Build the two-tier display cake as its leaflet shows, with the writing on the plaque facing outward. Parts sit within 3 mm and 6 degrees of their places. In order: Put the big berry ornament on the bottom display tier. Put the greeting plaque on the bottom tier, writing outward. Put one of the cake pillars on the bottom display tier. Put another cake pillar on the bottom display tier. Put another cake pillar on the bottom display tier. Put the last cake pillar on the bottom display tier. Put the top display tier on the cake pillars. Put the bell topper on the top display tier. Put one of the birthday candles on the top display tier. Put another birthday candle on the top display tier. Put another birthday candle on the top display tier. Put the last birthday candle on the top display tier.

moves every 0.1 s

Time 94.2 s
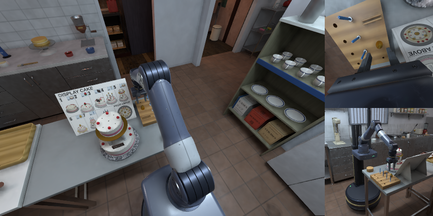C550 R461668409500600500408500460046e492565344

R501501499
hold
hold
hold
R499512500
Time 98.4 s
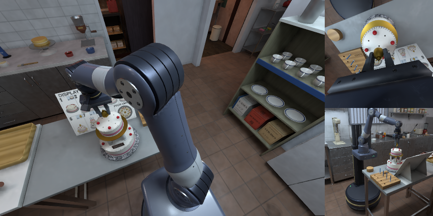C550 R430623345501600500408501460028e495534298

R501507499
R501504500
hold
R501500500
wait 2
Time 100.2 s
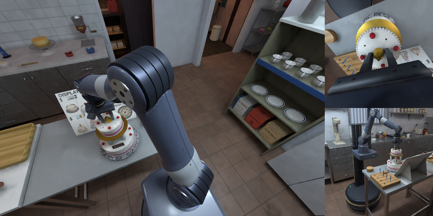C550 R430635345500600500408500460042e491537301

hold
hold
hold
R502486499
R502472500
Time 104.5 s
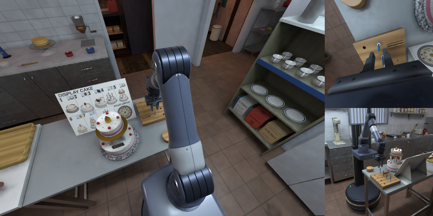C550 R486669391500600500408500460026e505550334

R500525499
R501525499
R501520500
R501516499500500500474
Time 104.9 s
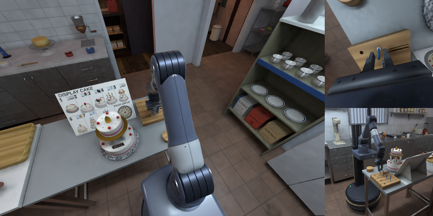C550 R486679391500600500408500460026e503555339

R500509499
hold
hold
hold
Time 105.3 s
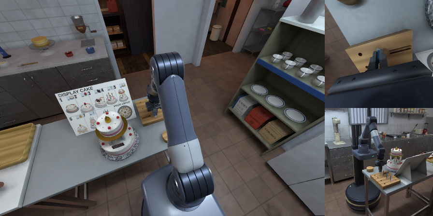C550 R486682390500600500408500460007e503557340

hold
hold
R501486500
R501471499
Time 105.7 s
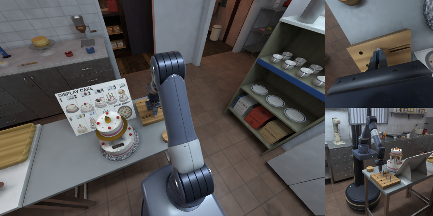C550 R486678391500600500408500460006e503555339

R500459498
R499452497
R496449493
R493451487
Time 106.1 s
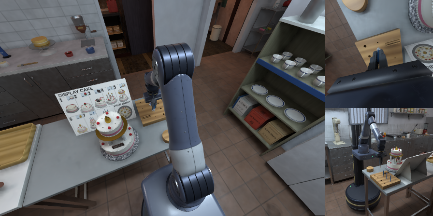C550 R484657388500600500408500460006e506545329

R488455479
R484461474
R479466468
R476472464
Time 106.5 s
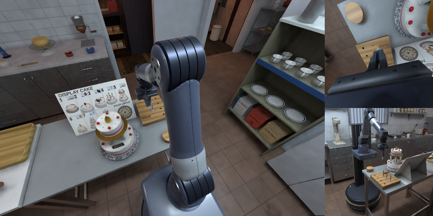C550 R476641376500600500408500460006e507536314

R474475463
R473476463
R472477465
R469477467
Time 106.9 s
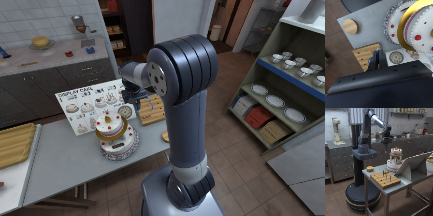C550 R464630360501600500408501460006e508531301

R466477469
R465476471
R464476473
R462476475
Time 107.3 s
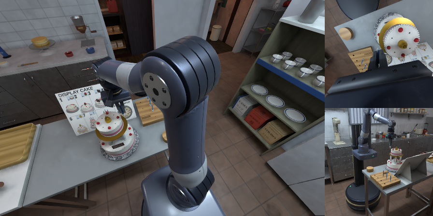C550 R448620348501600500408501460006e507530294

R462478477
R462479479
R463483480
R466491482
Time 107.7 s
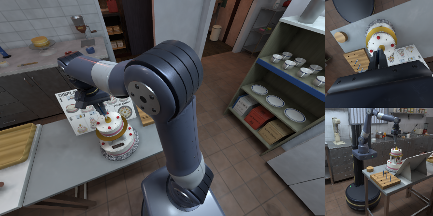C550 R432612338501600500408501460006e501531293

R477505487
R486516492
R494517496
R499513499500500501500
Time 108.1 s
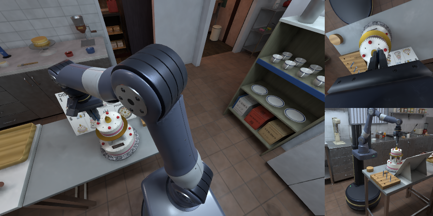C550 R426617335501600500408501460006e496533294

R501508500
R502504500
hold
R501500500
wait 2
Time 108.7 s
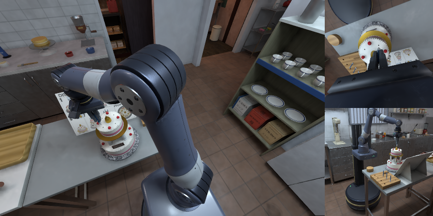C550 R426619335500600500408500460006e495533294

hold
hold
hold
R502499501
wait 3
R501506500
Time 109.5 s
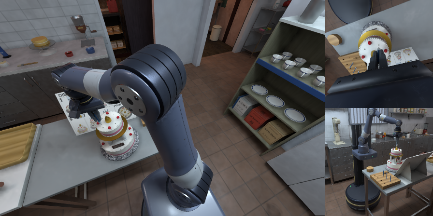C550 R426620335500600500408500460006e495533294

R501513500
R501515500
R501514500
R502514500
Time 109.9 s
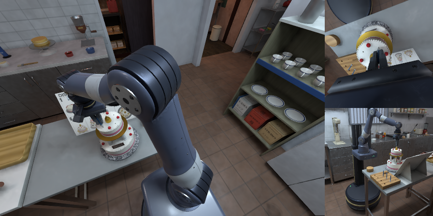C550 R426626335500600500408500460006e493534295

R501514500
R501508500
hold
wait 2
R501499500500500500516
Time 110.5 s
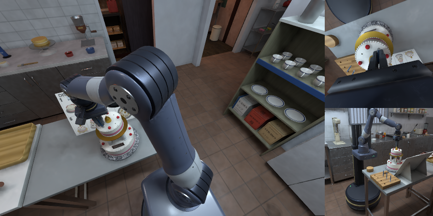C550 R426630335500600500408500460006e492535296

hold
hold
R502500500
hold
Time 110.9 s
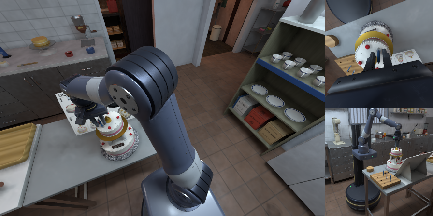C550 R426630335500600500408500460022e492535296

hold
hold
R501486499
R501471500
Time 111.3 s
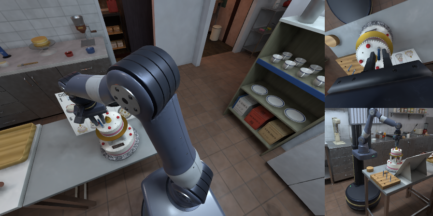C550 R426626335500600500408500460022e493534295

R503460502
R506457506500500500504
R516477518
R526500530
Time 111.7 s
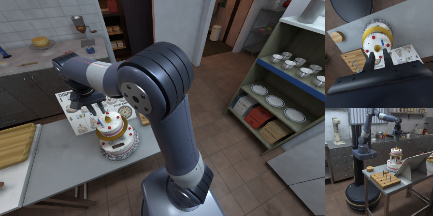C550 R430613341500600500408500460026e498532294

R531515537
R530519536
R530521536
R531522536
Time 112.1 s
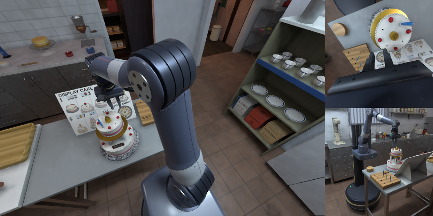C550 R443622357500600499408500460026e500533300

R531521537
R531521537
R530521536
R530521536
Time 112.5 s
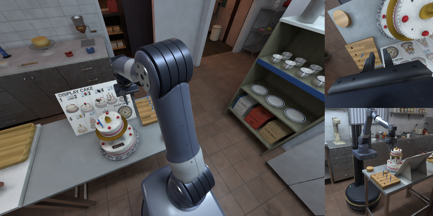C550 R456631374500600499408500460026e500536310

R530520536
R530520536
R530521536
R529521535
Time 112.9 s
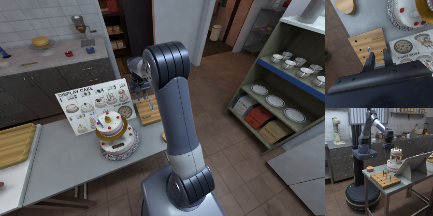C550 R468641390500600499408500460026e502542321

R528524533
R526528531
R520532524
R515534517
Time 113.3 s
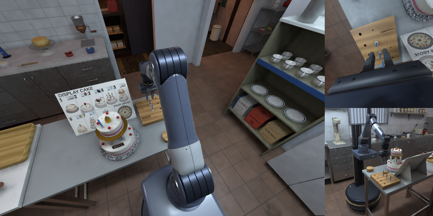C550 R478654402500600499408499460026e503550333

R508530509
R505526504
R503520501
R501513500
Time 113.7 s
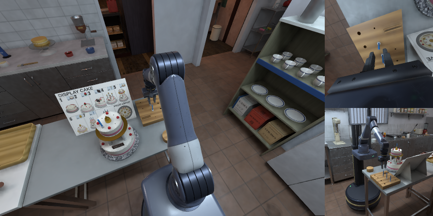C550 R480665404500600500408500460026e503556339

R500507500
R500504499
hold
hold
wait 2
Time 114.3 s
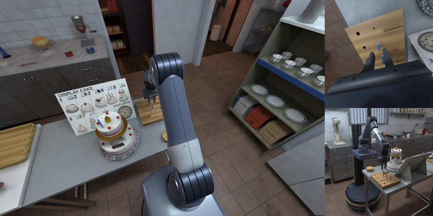C550 R480667404500600500408500460026e502557340

hold
hold
R500499498
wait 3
R501510500
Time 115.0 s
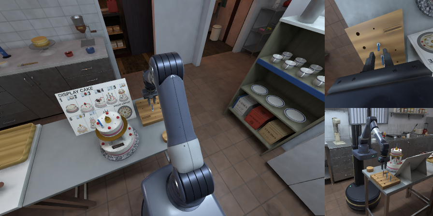C550 R480667404500600500408500460026e502557340

R501521500
R501526499
R501525499
R501521499
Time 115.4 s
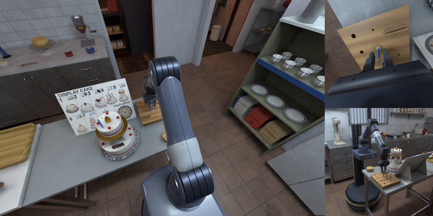C550 R480678404500600499408500460026e501562344

R501515499500500500474
R501508499
R500503499
hold
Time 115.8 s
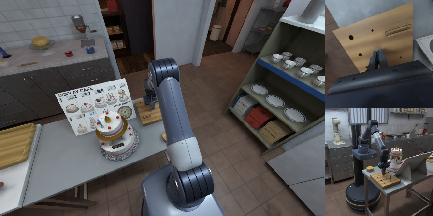C550 R480682404500600500408500460007e500564346

hold
hold
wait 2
R501485499
R501469499
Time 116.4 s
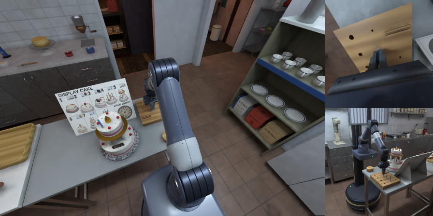C550 R480679404500600500408500460006e501563345

R498458496
R492452492
R484454484500500500500
R477458477
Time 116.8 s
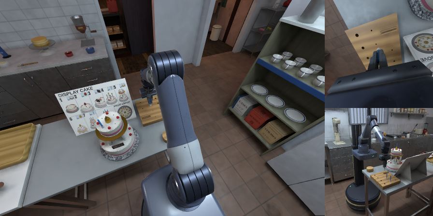C550 R476660400500600500408500460006e501552336

R471465473
R468468471
R468471470
R468470469
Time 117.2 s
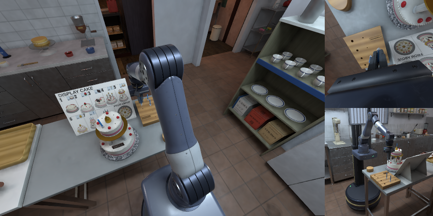C550 R463646388500600500408500460006e498544324

R468469469
R467469469
R468471470
R468471470
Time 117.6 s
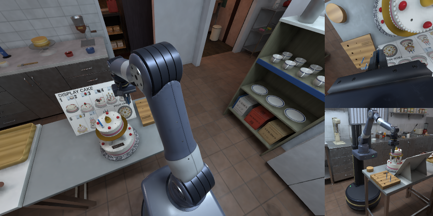C550 R448632374500600500408500460006e496539313

R468470470
R468469470
R469470471
R469472471
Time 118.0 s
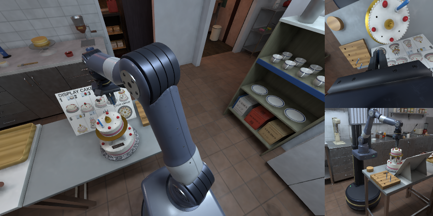C550 R434619361500600500408500460006e494537306

R470475472
R473481474
R479497480
R487513487
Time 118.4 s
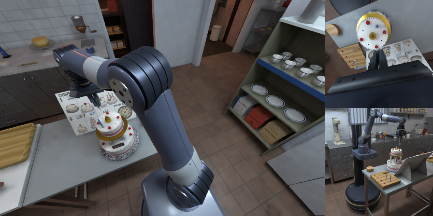C550 R422613350500600500408501460006e490537302

R494517493
R499513497
R501508500
R501504500
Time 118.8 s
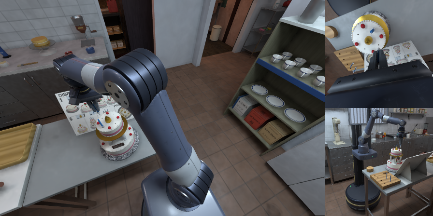C550 R420619349500600500408500460006e488538302

hold
R502500500
hold
hold
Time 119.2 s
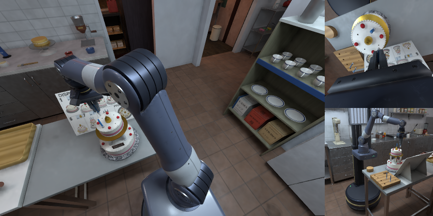C550 R420619349500600500408500460006e488538302

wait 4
R502499500
hold
hold
hold
R501507499
R501514499
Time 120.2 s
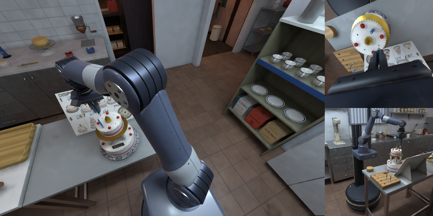C550 R420622349500600500408500460006e488538302

R501515499
R501513500
R501514500
R501514500
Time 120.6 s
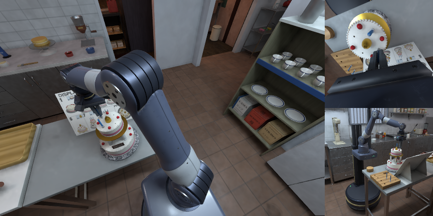C550 R420628349500600500408500460006e486540303

R502509499
hold
hold
R501499500
R501499500500500500516
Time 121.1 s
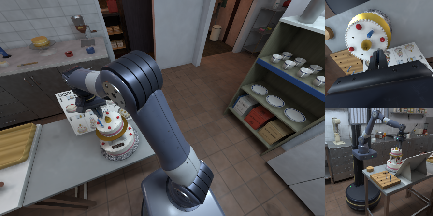C550 R420630348500600500408500460006e485540304

hold
hold
hold
hold
hold
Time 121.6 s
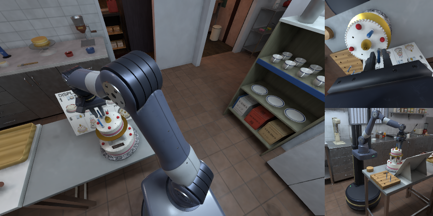C550 R420630348500600500408500460022e485540304

R501486500
R502472500
R503461501
R505459504500500500504
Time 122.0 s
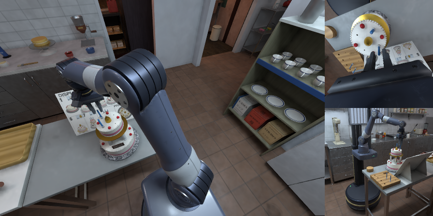C550 R420619349500600500408500460022e488538302

R514478516
R524500528
R529517534
R529523534
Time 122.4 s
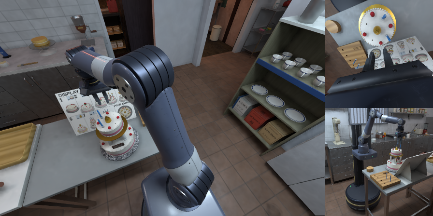C550 R429617359500600500408500460026e491538306

R529524534
R529524534
R529525534
R529525534
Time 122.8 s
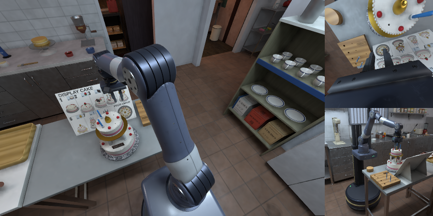C550 R441628375500600500408500460026e493541314

R528524534
R528524534
R528524534
R528524534
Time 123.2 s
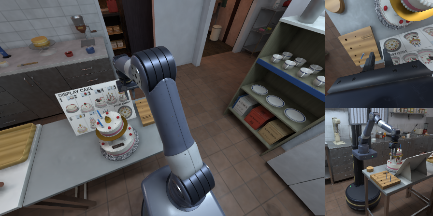C550 R452639390500600500408500460026e494546324

R529524534
R528523533
R528523532
R528524532
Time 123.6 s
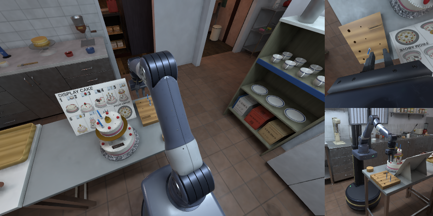C550 R464650405500600500408500460026e497554336

R525523530
R521521525
R515521517
R510521510
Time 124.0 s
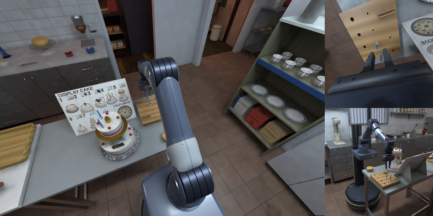C550 R473660416500600499408500460026e499564345

R505517505
R502512502
R501507500
R501503499
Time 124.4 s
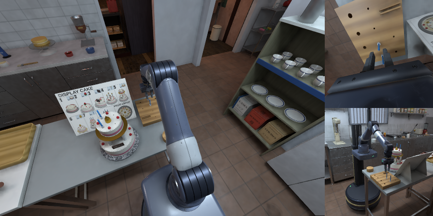C550 R474667418500600500408500460026e499567348

hold
R500500499
hold
hold
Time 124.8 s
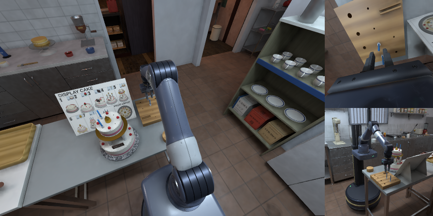C550 R474667418500600500408500460026e499567348

hold
hold
hold
R500499499
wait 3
R501510499
R501520499
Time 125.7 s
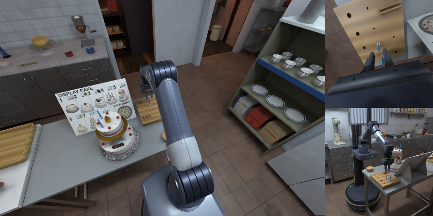C550 R474669418500600500408500460026e499568348

R501525500
R501525500
R501520499
R500516499500500500474
